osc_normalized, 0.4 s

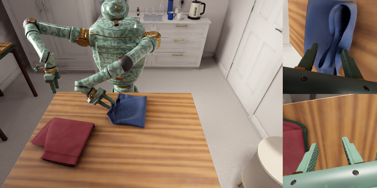R 426 -347 154, 14 0 -99, -97 -20 -14, 51. L 452 3 78, -2 76 -65, 1 -65 -76, 49. Base. Camera 1266 279 866, -76 -7 -64, -10 100 0

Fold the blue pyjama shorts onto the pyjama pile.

[0.000, 0.000, 0.000, 0.000, 0.000, 0.000, 0.08, 0.002, -0.150, 0.142, -0.274, -0.002, -0.001, -0.03, 0.000, 0.000, 0.000]
